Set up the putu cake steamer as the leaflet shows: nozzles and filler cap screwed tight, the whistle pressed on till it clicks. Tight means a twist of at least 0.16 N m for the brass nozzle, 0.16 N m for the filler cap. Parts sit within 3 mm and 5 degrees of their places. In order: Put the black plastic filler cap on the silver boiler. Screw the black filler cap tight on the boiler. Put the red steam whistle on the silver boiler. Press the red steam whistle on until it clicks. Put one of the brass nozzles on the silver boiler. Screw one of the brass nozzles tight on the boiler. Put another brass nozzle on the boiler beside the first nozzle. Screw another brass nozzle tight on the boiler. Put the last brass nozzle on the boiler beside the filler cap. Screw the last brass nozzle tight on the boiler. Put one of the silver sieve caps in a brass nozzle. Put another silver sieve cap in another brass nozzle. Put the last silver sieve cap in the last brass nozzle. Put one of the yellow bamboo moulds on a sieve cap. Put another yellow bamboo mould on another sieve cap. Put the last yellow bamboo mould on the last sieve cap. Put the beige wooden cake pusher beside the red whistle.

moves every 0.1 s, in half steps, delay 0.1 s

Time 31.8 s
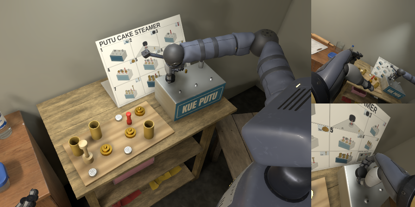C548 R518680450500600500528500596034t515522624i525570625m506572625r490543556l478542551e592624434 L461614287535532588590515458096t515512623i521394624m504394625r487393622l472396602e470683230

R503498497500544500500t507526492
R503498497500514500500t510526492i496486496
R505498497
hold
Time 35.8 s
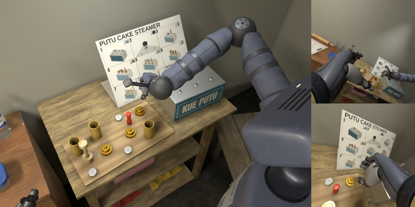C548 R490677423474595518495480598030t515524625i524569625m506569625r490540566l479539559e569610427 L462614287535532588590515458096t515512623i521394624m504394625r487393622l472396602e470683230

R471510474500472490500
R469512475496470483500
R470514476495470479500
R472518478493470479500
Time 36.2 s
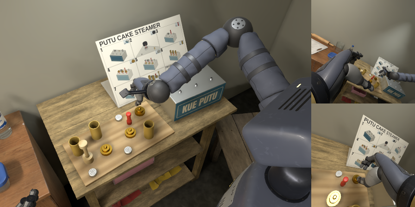C548 R483680417479597513472482594030t515524625i524569625m506569625r490540566l479539559e565609425 L462614287535532588590515458096t515512623i521394624m504394625r487393622l472396602e470683230

R472522478491472480500
R475524481491474480500e479498491
R480526486492480483500
R488526493492488485500
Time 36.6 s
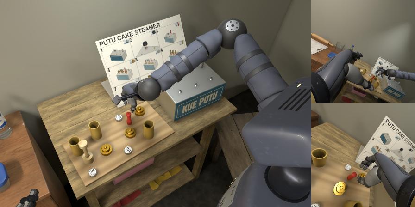C548 R478685412493600504450494586030t515524625i524569625m506569625r490540566l479539559e561609423 L462614287535532588590515458096t515512623i521394624m504394625r487393622l472396602e470683230

R495518497496494491500
hold
R502500500
hold
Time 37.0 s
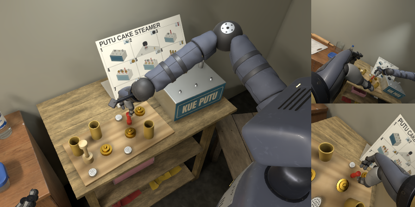C548 R476689411500600500445500583030t515524625i524569625m506569625r490540566l479539559e558611422 L462614287535532588590515458096t515512623i521394624m504394625r487393622l472396602e470683230

hold
R500508502
R500520502
R500524500
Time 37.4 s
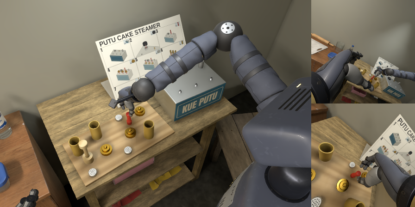C548 R476689411500600500445500583030t515524625i524569625m506569625r490540566l479539559e558611423 L462614287535532588590515458096t515512623i521394624m504394625r487393622l472396602e470683230

R500524500t500505500i500497500m500497500
R500518500t500507500i500495500m500496500
R500512500i500495500m500496500
R500506500t500506500i500495500m500496500
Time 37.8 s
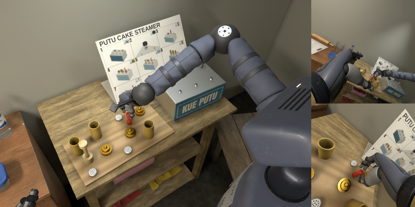C548 R476694411500600500445500584024t515528625i524567625m506567625r490540566l479539559e557614423 L462614287535532588590515458096t515512623i521394624m504394625r487393622l472396602e470683230

Rt500505500i500495500m500496500
Rt500505500i500495500m500496500
Rt500502499i500499500m499500500
Rt501507498i499497499m500498499r500500499
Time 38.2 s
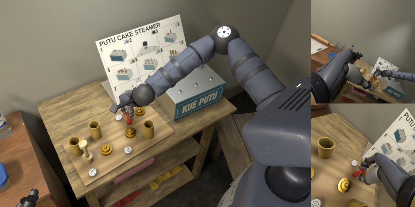C548 R476695411500600500445500584015t515532625i524562626m507563625r490540566l479539559e557614423 L462614287535532588590515458096t515512623i521394624m504394625r487393622l472396602e470683230

Rt502513496i499495498m500496498r500500497l500500498
R500498500t502513496i499494498m500494498l501500497
R504482501501500504500t501510497i499495498m500496498r500500497
R510462506504504509500r500500497l501501497
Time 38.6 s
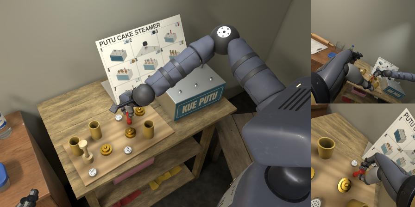C548 R476695411500600500445500584014t515534624i524562626m506563625r490540564l479539558e557614423 L462614287535532588590515458096t515512623i521394624m504394625r487393622l472396602e470683230

R525448519508510517500m500495498r500500497e540472511
R542440531512516524500i499494498r500500497l500500498e557470515
R555442538512522526500t501510497r500500497l500500498
R560448543512524526500t501511496l500500498
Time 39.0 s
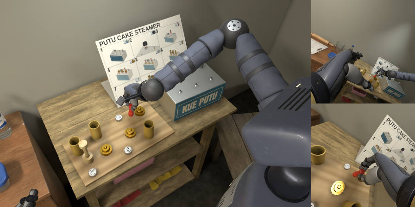C548 R481685415488599507452488587014t515534624i524562625m506563625r490540560l479540555e565609425 L461614287535532588590515458096t515512623i521394624m504394625r487393622l472396602e470683230

R561454547511524520500t501513496i499493498m499494498r500501497l500501498
R561458549509524512500t501514496e564490511
R562458551504526507500l500501499e561488506
R562460551500526502500t502513496i498493498r500501499l500501499e563492505
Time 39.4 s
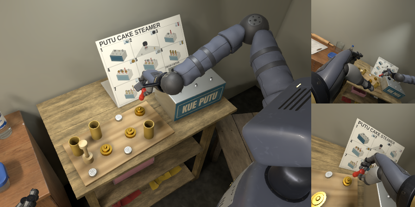C548 R494674426475595518471475592013t515534624i524561625m506563625r490541557l479540552e581608429 L462614287535532588589515458096t515512623i521394624m504394625r487393622l472396602e470683230

R562460551498524500500e563496503
R562460551498524500500e562498501
R562460551498524500500r499502499e557500498
R562462551500524498500e555502497
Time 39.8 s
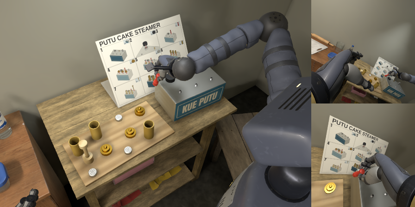C548 R508665437477595522490475596013t515534624i524562625m506563625r490542556l478541551e595607430 L462614287535532588590515458096t515512623i521394624m504394625r487393622l472396602e470683230

R560462553500526498500e553506497
R560464553498526499500e549508496
R563470557488524495500e542508494
R564480559481524488500e536508495
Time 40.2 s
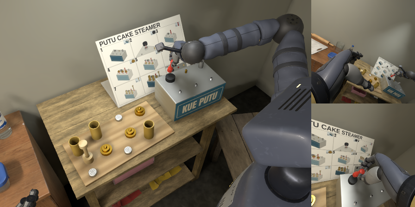C548 R522656449482595524508477597013t515534624i524562625m506563625r490543556l478541551e607608429 L462614287535532588590515458096t515512623i521394624m504394625r487393622l472396602e470683230

R556502554476524485500e518506498
R546524546474524486500
R528534530476518487500
R512534514481512490500
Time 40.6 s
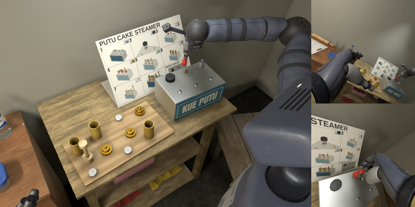C548 R535657460494599509525493597013t515534624i524562625m506563625r490543556l478541551e612610428 L462614287535532588590515458096t515512623i521394624m504394625r487393622l472396602e470683230

R503520503488506493500
hold
hold
R500500500
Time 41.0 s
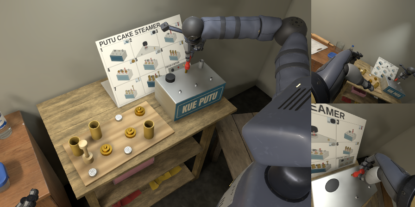C548 R537661461500600499530501595013t515534624i524562625m506563625r490543556l478541551e610610429 L462614287535532588590515458096t515512623i521394624m504394625r487393622l472396602e470683230

hold
R499506502500502502500
R499510502
R500510500500500502500t501512496i499492498
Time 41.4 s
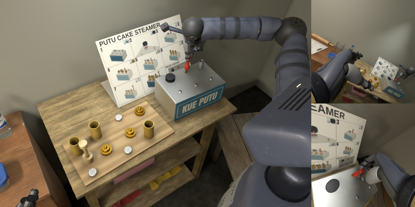C548 R536662462499600499530501595013t515534624i524562625m506563625r490543556l478541551e610610429 L462614287535532588590515458096t515512623i521394624m504394625r487393622l472396602e470683230

R500508500
R500508500
R500508500
R500510500
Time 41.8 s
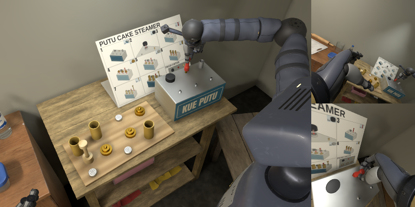C548 R536664462498600500530501595013t514534624i524561626m506562625r490543556l478541551e610611429 L462614287535532588590515458096t515512623i521394624m504394625r487393622l472396602e470683230

R500508500
R500506500
hold
hold
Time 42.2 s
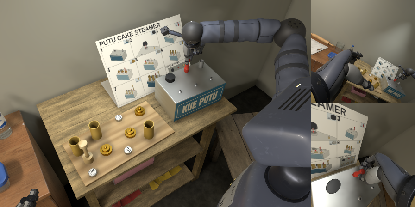C548 R536666462498600500530501595013t514534624i524561626m506562625r490543556l478541551e610612430 L462614287535532588590515458096t515512623i521394624m504394625r487393622l472396602e470683230

hold
R500504500
R500508500t501510497i499494498m501496498
R502508500t500503499i500498499m500498499
R502506500t500499500i500501500m500501500
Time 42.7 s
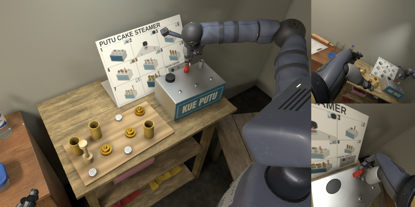C548 R536667462498600500530501595013t514534624i524561626m506563625r490543556l478541551e610612430 L462614287535532588590515458096t515512623i521394624m504394625r487393622l472396602e470683230

R500504500t500498500i500502500m499502500
Rt500497500i500504500m500504500
Rt500496500i500504500m500504500
Rt501494500i500505500m500505500r500498504l500500503
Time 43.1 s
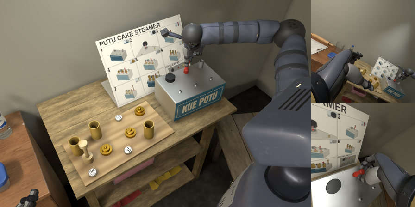C548 R536668462498600500530501595019t514531624i524564625m506566625r490543556l478541551e610613430 L462614287535532588590515458096t515512623i521394624m504394625r487393622l472396602e470683230

Rm500502500r500499503l500499503
Ri499502500r500498507l501498506
R500496500t500506500i499495500m501497500r500499508l501498506
R500484500501500498500t500506500m501496500r500499506l501499505
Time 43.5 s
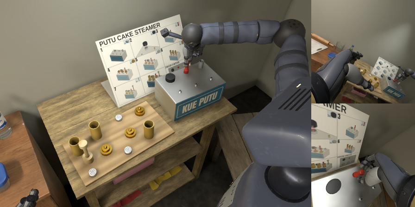C548 R536668462498600500530501595028t515526624i524568626m506569625r490541561l478540556e610613430 L462614287535532588590515458096t515512623i521394624m504394625r487393622l472396602e470683230

R500470500i500494500
R498476500t500505500i500494500m500496500
R500490500t500504500i500494500m500496500
Rt500504500i500494500m500496501
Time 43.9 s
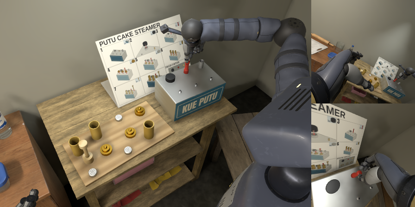C548 R536663462499600500530500595014t515533624i524561626m506564625r490540566l479539559e609611430 L462614287535532588590515458096t515512623i521394624m504394625r487393622l472396602e470683230

R500498500t500504500i500494500m500496501
R500498500t500504500i500494500m500495500e498492499
R500500500t500505500i500494500m500494500
R500504500t500505500m500494500
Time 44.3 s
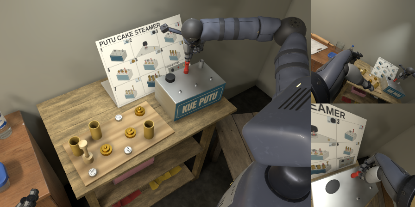C548 R536663462500600500530500595003t515538625i524553626m506558626r490540566l479539559e609611429 L462614287535532588590515458096t515512623i521394624m504394625r487393622l472396602e470683230

R500506500t500505500m500494500
R500506500t500502499i500498499m500498499
R500508500t500507497i499496498m500497498r500500499l500500499
R502512500t501512495i498494497m499495497r500500497l500500497
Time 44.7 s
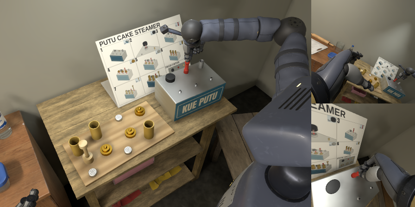C548 R536664462499600500530500595000t515541624i524551626m506553625r490540566l479539559e609611429 L462614287535532588590515458096t515512623i521394624m504394625r487393622l472396602e470683230

R502514500t500505499i499498499m500498500l501500497
R500520500t501509497i499495498m500497499r500500497
R500526502t502515495i498492497m500495497r500500497l501501498
R503528503t502515494l500500498
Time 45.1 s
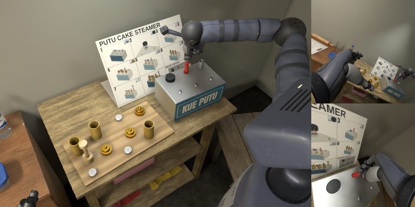C548 R536665462499600501530499595000t515543624i524551625m506551624r490540562l479539556e609611430 L462614287535532588590516458096t515512623i521394624m504394625r487393622l472396602e470683231

R503530503r500500497l500500498
R503532503497500497500r500501497l500500498
R503534505m499494498l500501498
Rr500501497l500501498
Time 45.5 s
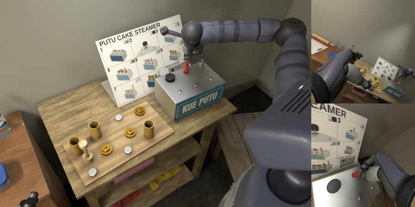C548 R536665461499600501530499595000t514545623i524551626m507552624r490541559l479540554e609611430 L462614286535532588590516458096t515512623i521394624m504394625r487393622l472396602e470683231

Rl500501498
R505526505
R505518505r500501499l500501499
R505506503
R505498503
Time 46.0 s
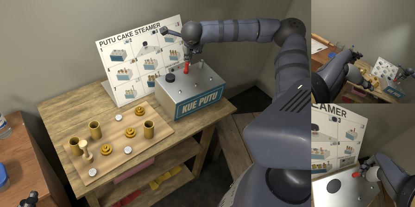C548 R536665462499600501530500595000t514544623i524550625m506551624r490542557l478541551e609611430 L462614287535532588590516458096t515512623i521394624m504394625r487393622l472396602e470683231

R505494503t502506497i499499499m500500499r500500502l501500501
R502492501t501492500i500509500m500509500r500499504l500499503
R500492498t500483501i500515500m500515501r500498508l501497506
R500494498t500483501i500516500m500514501l501498507
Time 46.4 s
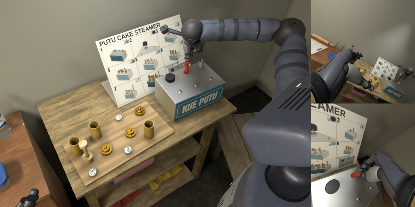C548 R536664462500600500530500595000t515544623i524552625m506553624r490542558l478541552e609611430 L462614287535532588589515458096t515512623i521394624m504394625r487393622l472396602e470683230

R500496500t500488501i500510500
Rr500500502l500500502
Rr500500502l500500501
R500502500
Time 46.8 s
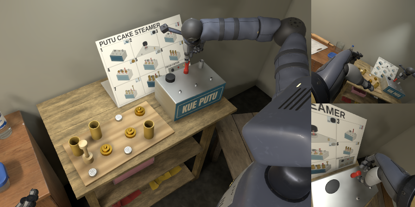C548 R536663462500600500530500595025t515527624i524567625m506567625r490540565l479539559e609611429 L462614287535532588590515458096t515512623i521394624m504394625r487393622l472396602e470683230

R500506500
R500510500
R500516500
R500518500t500504500i500497500m500496500
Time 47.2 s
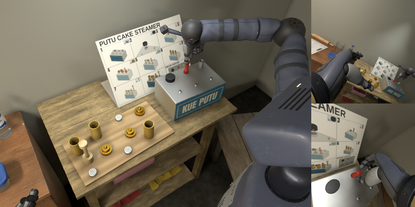C548 R536664462500600500530500595026t515526624i524567625m506567625r490540566l479539559e609611430 L462614287535532588590515458096t515512623i521394624m504394625r487393622l472396602e470683230

R500518500t500505500i500496500e502500500
R500514500m500496500e498496499
R500506498t500504500i500496500m500495500
Rt500499500i500496500
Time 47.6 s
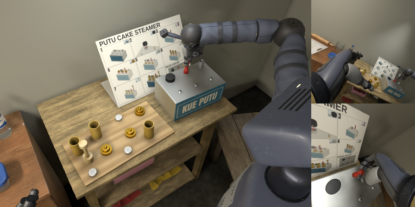C548 R536668462500600500530500595018t515530624i524563625m506563625r490540566l479539559e609612430 L462614287535532588590515458096t515512623i521394624m504394625r487393622l472396602e470683230

Ri500496500m500498500
Rt500501500i499500500
R500498500t500508498i499498499m500497498r500500499l500500499
Rt501513497i499496499m500495498r500500497l501500497
R500494500i499495498
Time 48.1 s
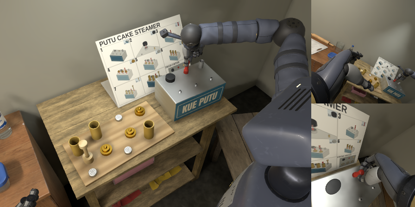C548 R536668462500600500530500595016t515530624i524561625m506561625r490540566l479539559e609611430 L462614287535532588590515458096t515512623i521394624m504394625r487393622l472396602e469683230

Rm500495498r500500497
R500494500i499494498m500494498r500500497l501500497
Rt501513496m499493497
R500494500t501515495i499493498r500500497
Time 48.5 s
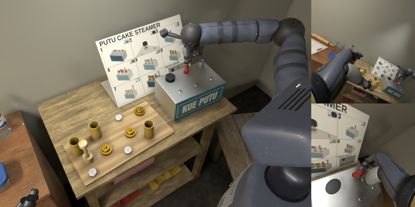C548 R536668462500600500530500595014t515532624i524560625m506560625r490540562l479539556e609611430 L462614287535532588590515458096t515512623i521394624m504394625r487393622l472396602e469683230

Rr500500497l500500498
Rt501512497i499495499m500495498r500500498
R500500500t500504499i500499499m500498499r500500501l501500500
R500502500t500499500i500501500m500501500l500500501
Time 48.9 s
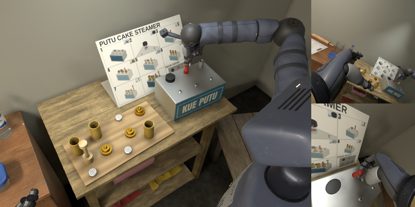C548 R536667462500600500530500595013t515532624i524560625m506560625r491540559l479539553e609611430 L462614287535532588590515458096t515512623i521394624m504394625r487393622l472396602e469683230

R500502500t500498500i500503500m500503500
Rt500497500i500504500m500504500l500500501
Rt500496500i500505500m500505500
Rm500505500r500500502l500500502
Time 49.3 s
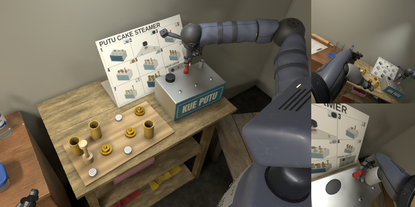C548 R536668462500600500530500595018t515529625i524563625m506562625r491540561l479539554e609612430 L462614287535532588590515458096t515512623i521394624m504394625r487393622l472396602e469683230

R501502498i500503500m501503500r499501504l500500503
R501498498t500497500i500504500m501504500
R500482500t500489500i500512500m500511500r500500503l500500503
R498466499502500501500t500485500i500516500m500515500r500500502
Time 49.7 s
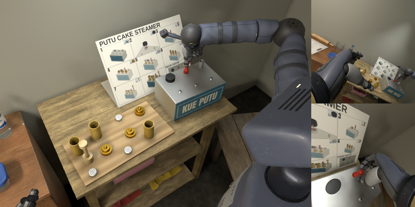C548 R536668462500600500530500595027t515526625i524567625m506567625r490540564l479539557e609612430 L462614287535532588590515458096t515512623i521394624m504394625r487393622l472396602e470683230

R487466487510494506500
R474474477516488508500i500506500l500500501
R466490471519482510500m500502500
R461506468521476509500
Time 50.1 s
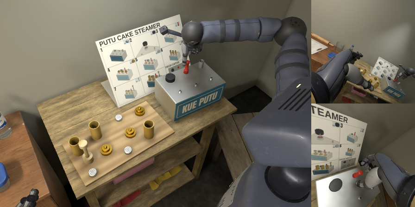C548 R533661460496600507526494596056t515512625i524583625m506582625r490540566l479539559e609610429 L462614287535532588590515458096t515512623i521394624m504394625r487393622l472396602e470683230

R461516466521472509500
R461520466519472510500e499520506
R463522468516472508500e498520507
R464524470516472506500e491510504
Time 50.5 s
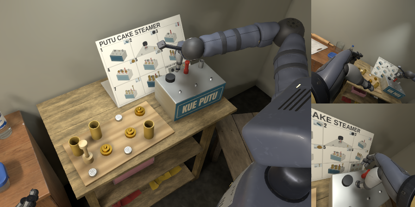C548 R524664453486597520507480598057t515511625i524583625m506582625r490540566l478539560e609612430 L462614287535532588590515458096t515512623i521394624m504394625r487393622l472396602e469683230

R462524470511472502500e487508505
R462524472506472499500e487510505
R462526472503472497500e485516506
R462526472503472495500e483516506
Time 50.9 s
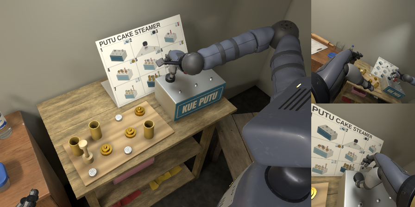C548 R515669447480595525487472595057t515511625i524583625m506582625r490540566l478539560e606615431 L462614287535532588590515458096t515512623i521394624m504394625r487393622l472396602e470683230

R462524472503474495500e479510505
R463524474503474497500e480502503
R463526474503472497500
R463526474503472497500
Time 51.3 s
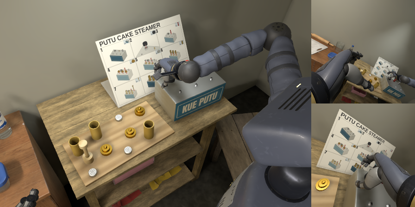C548 R507675440478595523467471590057t515511625i524583625m506582625r490540566l478539560e601617432 L462614287535532588590515458096t515512623i521394624m504394625r487393622l472396602e470683230

R464528472503472497500
R465528474503472497500
R463528476500474492500
R463530476494474485500e465490498
